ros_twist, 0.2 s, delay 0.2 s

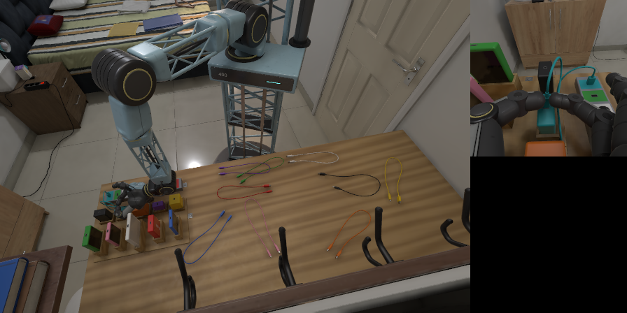R 694 -402 106, 44 -79 -43, -89 -44 -10, 4, tips 0 -17 158, 30 95 176, 0 11 161, -30 95 176. Camera 904 253 1016, -54 -21 -81, -31 95 -4

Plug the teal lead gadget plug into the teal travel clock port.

twist: {linear: {x: 0.001, y: 0.000, z: -0.020}, angular: {x: 0.00, y: 0.00, z: 0.00}}
gripper: {position: 0.000}
thumb: {thumb_x: 0.000, thumb_y: 0.000, thumb_z: 0.000}
index: {index_x: 0.000, index_y: 0.000, index_z: 0.000}
middle: {middle_x: 0.000, middle_y: 0.000, middle_z: 0.000}
ring: {ring_x: 0.000, ring_y: 0.000, ring_z: 0.000}
